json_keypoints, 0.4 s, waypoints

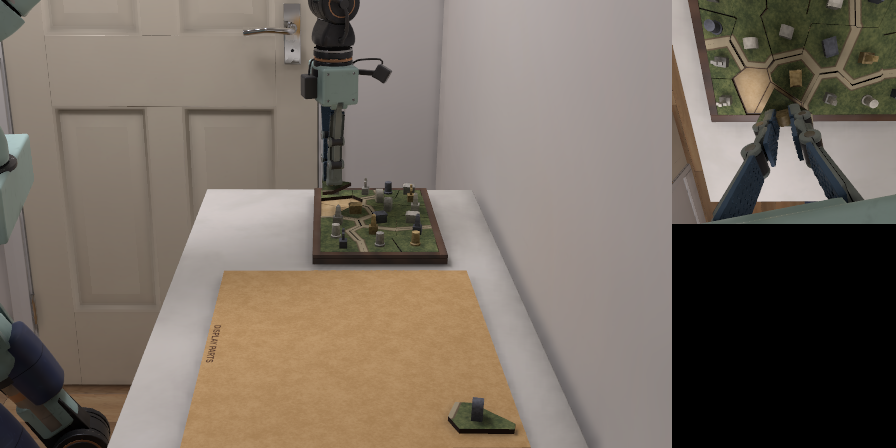R 580 174 87, -1 -1 -100, 10 -99 1, 15. Base. Camera 331 -1270 553, 16 92 -36, 99 -17 1
{"arm": {"points": [580.7, 175.5, 207.2, 578.2, 192.0, 87.1, 581.8, 156.9, 87.4]}, "base": [0.0, 0.0, 0.000]}

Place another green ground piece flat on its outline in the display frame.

{"arm": {"points": [580.7, 181.5, 175.5, 578.8, 196.8, 55.5, 581.9, 166.4, 55.5]}, "base": [-0.1, -0.2, 0.000]}
